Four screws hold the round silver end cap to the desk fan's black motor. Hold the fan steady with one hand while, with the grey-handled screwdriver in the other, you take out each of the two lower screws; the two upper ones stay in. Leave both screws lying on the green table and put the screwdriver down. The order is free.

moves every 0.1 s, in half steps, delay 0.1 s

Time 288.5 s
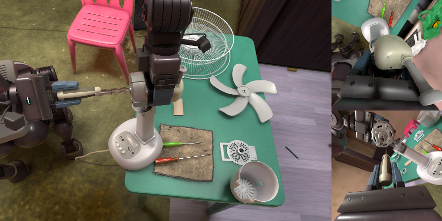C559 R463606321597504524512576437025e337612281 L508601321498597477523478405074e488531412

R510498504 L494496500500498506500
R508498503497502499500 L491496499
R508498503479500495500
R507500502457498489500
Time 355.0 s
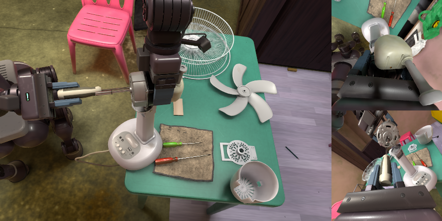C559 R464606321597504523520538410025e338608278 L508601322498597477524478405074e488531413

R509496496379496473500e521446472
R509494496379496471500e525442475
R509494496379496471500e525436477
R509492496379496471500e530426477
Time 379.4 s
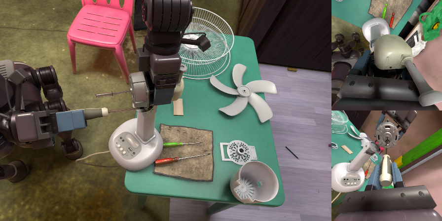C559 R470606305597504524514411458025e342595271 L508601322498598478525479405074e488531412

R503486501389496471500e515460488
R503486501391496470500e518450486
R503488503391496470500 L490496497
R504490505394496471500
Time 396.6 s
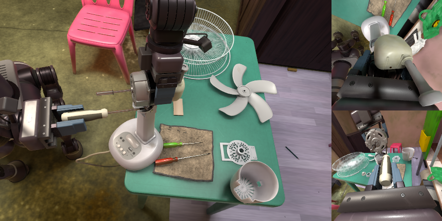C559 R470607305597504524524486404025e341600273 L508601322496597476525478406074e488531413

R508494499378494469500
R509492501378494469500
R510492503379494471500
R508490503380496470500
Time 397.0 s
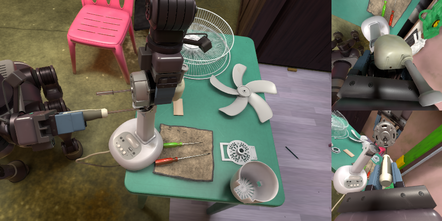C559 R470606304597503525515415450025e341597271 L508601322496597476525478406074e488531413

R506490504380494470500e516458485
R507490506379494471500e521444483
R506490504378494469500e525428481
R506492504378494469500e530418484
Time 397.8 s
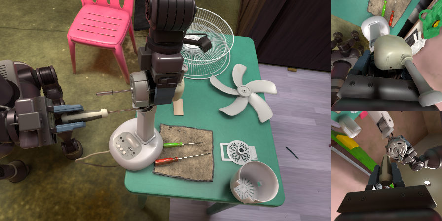C559 R470604305597504525478465591025e349571264 L508601322496597476525478406074e488531413

R506498509378496469500e548414528
R506498509380496470500e546422535
R508500510393496474500e543438537
R506502509412496479500e535454534
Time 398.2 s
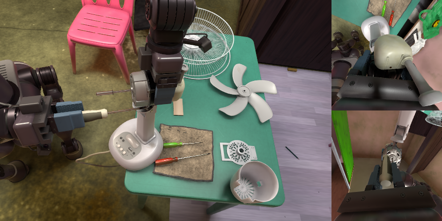C559 R469604306597504524477549584025e357554269 L508601322496597476525478406074e488531413

R499502503447498487500 L492496497500502504500
R492500497486498497500 L494496496
R491498493540500510500
R494496490586504522500e465544466
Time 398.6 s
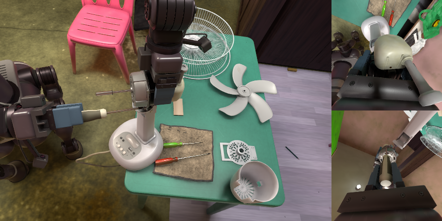C559 R468604307597504525480571568025e361547272 L508601322496597476524478406074e488531413

R497496488612504527500e461560466
R501496491616504527500
R499498492614504528500
R499500492614504528500
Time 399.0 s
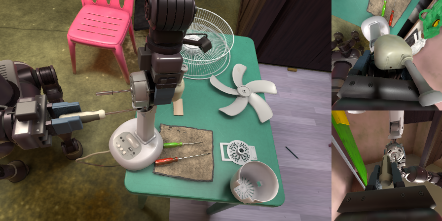C559 R468604305597504525475498597025e353559266 L508601322496597476524478406074e488531413

R500500494616504527500e463586493 L496496500
R499502498616506527500
R500502500614506528500
R500506500614504528500
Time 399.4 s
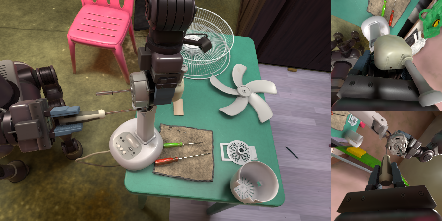C559 R469604304597504525487423563025e346576264 L508601322496597476524478406074e488531413

R499506498614504528500
R498506501614504528500
R499506503614504528500
R499506503614506528500
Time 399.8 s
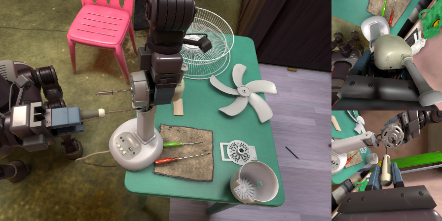C559 R469605303597503525507401486025e341592268 L508601322496597476524478406074e488531413

R499506503614506528500
R498504505614504528500
R498504505614504528500
R498502505614504528500
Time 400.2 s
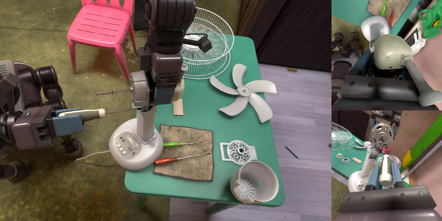C559 R468606304597503525523447418025e340598271 L508601322496597476524478406074e488531413

R498500505614504528500
R497500508612504528500
R497498508612506528500
R498496505609506525500
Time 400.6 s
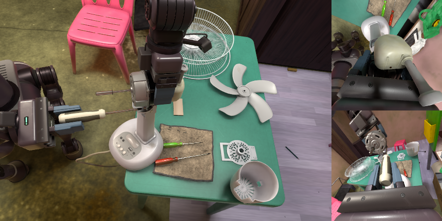C559 R468607305597504524522529407025e339601273 L508601322496597476524478406074e488531413

R498496505585504520500
R498498501555502513500
R500498500526500505500
hold
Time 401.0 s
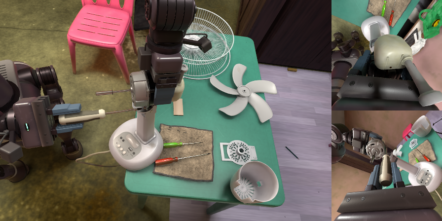C559 R468606306597504524513575436025e339605275 L508601322496597476524478406074e488531413

R498498501500500500500
hold
hold
R504500500500500500500
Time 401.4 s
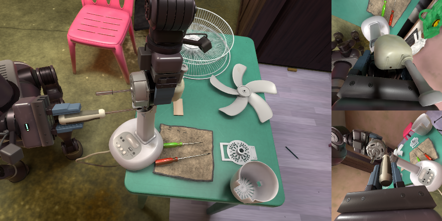C559 R468606306597504524513576437025e339605275 L508601322496597476524478406074e488531413

R510498503e510488498
R510496504e512488502 L493496498
R509496505496500500500e510494503 L490496497498502507500
R506498504478500494500
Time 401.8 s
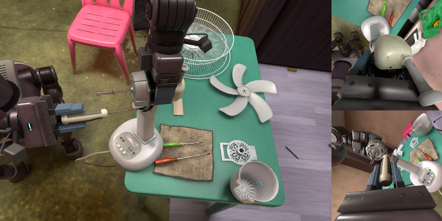C559 R469606306597504524512576436025e340603275 L508601322495597476525478406074e488531413

R506500504456498487500
R507500502431496482500
R506498500409496478500
R508498499393494474500
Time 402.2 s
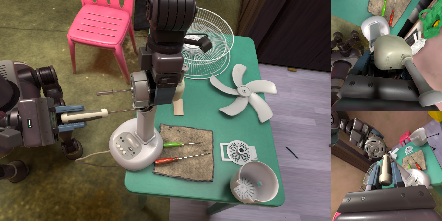C559 R469606306597504523519547414025e340603274 L508601322495597476525478406074e488531413

R507498497383494471500
R508496499380494470500
R508496499380494470500
R508494499378494469500
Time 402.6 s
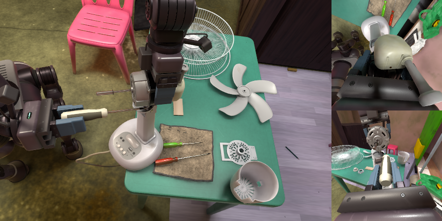C559 R470606305597504524524465409025e341599272 L508601322495597476525478406074e488531413

R508492499378494469500
R507490502379494471500
R508490503380494470500e515462488
R506490504380494468500e517456489
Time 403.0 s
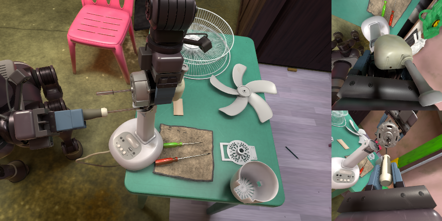C559 R470605304597504525512405470025e342594270 L508601322495597476525478406074e488531413

R507490506380494468500e520446486
R504488505379494471500e526428483
R504490505378494469500e530418488
R504492505380494468500e535410497
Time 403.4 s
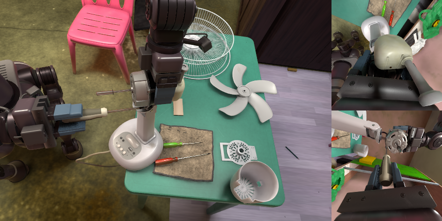C559 R470604304597505525491415552025e345582265 L508601322496597476525478406074e488531413

R504494505380494468500e541408505
R505494507380494468500
R506496509380496468500e546416523
R506496510380496468500e547418531
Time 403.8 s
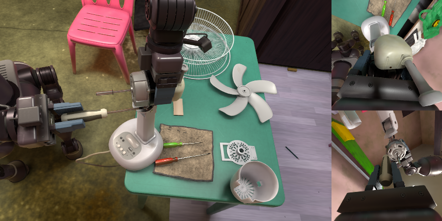C559 R469604305597505525476486596025e352564265 L508601322496597476525478406074e488531413

R506498510380496470500e547426537
R506500510393496474500e542442539
R506500509411496477500e534456536
R499500503447496487500 L492496497500502504500
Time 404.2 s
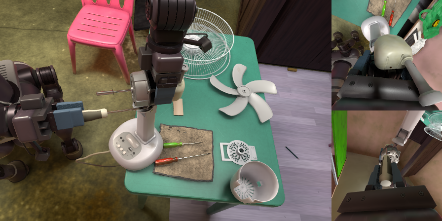C559 R469604307597505524479563575025e360548271 L508601322495597476525477406074e488531413

R490498497486498497500 L494496496
R491498493542500509500 L495496498500500504500
R494496490588504521500e464546463
R498496490612504527500e460560464
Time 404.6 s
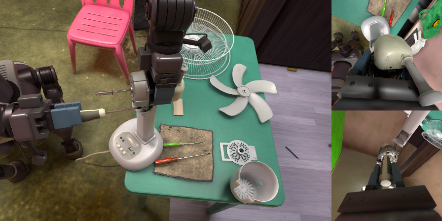C559 R468604306597505524477558578025e360546272 L508601322496597476524478406074e488531413

R499496492614504528500e461566468
R499500492614504528500e461576472
R499502492616506527500e460584481 L497496499
R500500494616506527500e461586490
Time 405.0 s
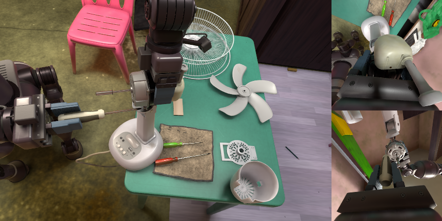C559 R468604304597505525477477595025e352560265 L508601322496597476525478406074e488531413

R499500498614506528500
R499502498614504528500
R501504497616504527500
R500508500616506527500
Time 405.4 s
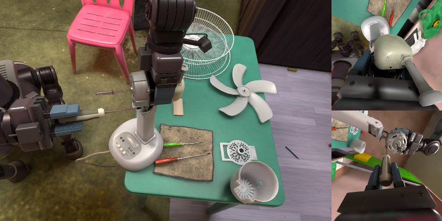C559 R468604304597504525492412546025e345579264 L508601322496597476525478406074e488531413

R499506503614506528500
R499506503614506528500
R498506501614506526500
R497504503614504526500
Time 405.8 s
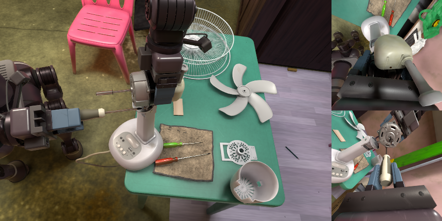C559 R468605304597504524512407465025e341593268 L508601322496597476525478406074e488531413

R498504505614504526500
R498502505614504528500
R498504505612504528500
R498500505612504528500
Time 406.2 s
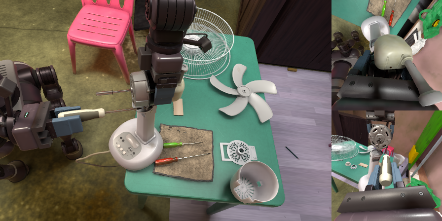C559 R468606304597503524524467409025e339599271 L508601322496597476525478406074e488531413

R498500507614506528500
R498498507614506528500
R498496505609504525500
R497496503584502521500e499504503
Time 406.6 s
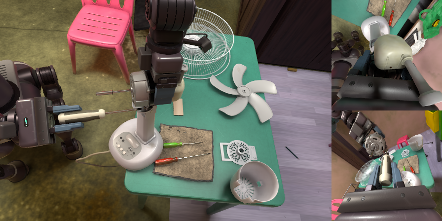C559 R468606306597504524519548415025e339602273 L508601322496597476525478406074e488531413

R499498503555502513500
R498498501526502507500
hold
hold
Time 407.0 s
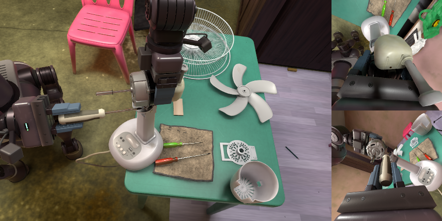C559 R468606306597504524512576437025e339604274 L508601322496597476525478406074e488531413

hold
R504498500
R509498501500500500500
R512498504 L493496498500502504500
R509498505497500499500 L490496497498502507500
